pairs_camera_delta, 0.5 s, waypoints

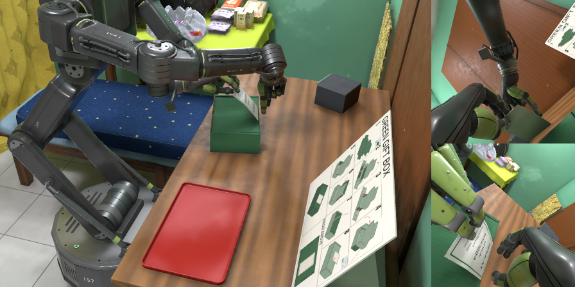R 146 -113 1399, -2 83 56, 19 -55 81, 30, tips 15 24 125, 24 69 126, 6 69 125, -10 41 66, -22 39 59. L 55 -159 1376, 82 32 47, -56 59 58, 0, tips 15 -42 124, 24 -53 125, 7 -53 125, -10 -42 56, -22 -42 51. Base. Camera 1615, 2 -82 -57

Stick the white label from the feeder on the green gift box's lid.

R: position x=+0 y=+0 z=+2 grip=-1 thumb thumb_x=+0 thumb_y=+1 thumb_z=+0 index index_x=+0 index_y=+0 index_z=+0 middle middle_x=+0 middle_y=+0 middle_z=+0 ring ring_x=+0 ring_y=+0 ring_z=+0 little little_x=+0 little_y=+0 little_z=-1 | L: position x=-2 y=+0 z=+0 thumb thumb_x=+1 thumb_y=-10 thumb_z=-3 index index_x=-1 index_y=+4 index_z=-2 middle middle_x=-1 middle_y=+4 middle_z=-2 ring ring_x=+0 ring_y=+1 ring_z=+1 little little_x=+1 little_y=+1 little_z=+0 | base forward=+0 left=+0 turn_left=+0.0
